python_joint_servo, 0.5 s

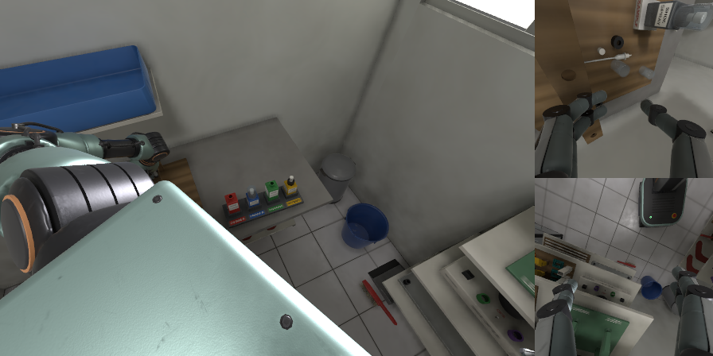R joints -6 77 124 76 -92 -57, 375 -403 368, 0 0 -100, 0 100 0, 126, tips 0 -75 146, 12 74 147, -12 74 147. L joints -39 71 80 40 -69 -23, 173 744 177, -33 53 -78, -74 36 56, 46, tips 0 32 145, 12 -31 146, -12 -31 146. Torso joints 925. Base. Head 40 55. Camera 108 47 875, 44 37 -82, 64 -77 0
right.servo_j([-0.107, 1.344, 2.158, 1.325, -1.606, -1.000])
right.gripper.move(0.126)
right.move_thumb(0.000, -0.075, 0.146)
right.move_index(0.012, 0.074, 0.147)
right.move_middle(-0.012, 0.074, 0.147)
left.servo_j([-0.677, 1.237, 1.401, 0.690, -1.205, -0.406])
left.gripper.move(0.046)
left.move_thumb(0.000, 0.032, 0.145)
left.move_index(0.012, -0.031, 0.146)
left.move_middle(-0.012, -0.031, 0.146)
torso.move(0.925)
base.move(0.000, 0.000, 0.000)
head.move(0.696, 0.961)

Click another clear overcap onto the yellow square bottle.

right.servo_j([-0.103, 1.338, 2.157, 1.321, -1.613, -1.002])
left.servo_j([-0.872, 1.124, 1.194, 0.626, -0.555, 0.108])
left.gripper.move(0.047)
left.move_thumb(0.000, 0.033, 0.145)
left.move_middle(-0.012, -0.032, 0.146)
head.move(0.694, 0.961)
